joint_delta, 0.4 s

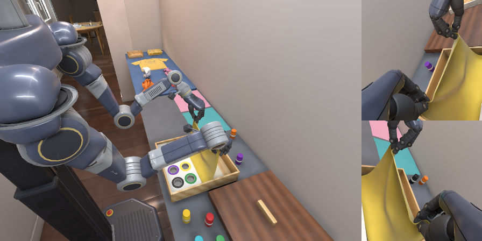R joints -25 26 34 93 14 -88 -46, 524 -129 201, 2 2 -100, 78 63 3, 0, tips 14 51 120, 22 54 126, 4 56 126, -12 48 122, -27 51 109. L joints -15 28 14 89 19 -87 -38, 537 84 215, 2 -2 -100, -72 69 -3, 0, tips 15 -48 123, 22 -55 127, 2 -47 125, -13 -47 121, -28 -48 109. Torso joints 722. Base. Camera 221 -514 750, 28 73 -63, 93 -37 -1

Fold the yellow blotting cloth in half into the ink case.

R507537506419465532476500t506523486i497479490m500490494r500500500l500500500 L509535493413481531485500t504468481i497527488m503509494r500500500l500499500 B500500500
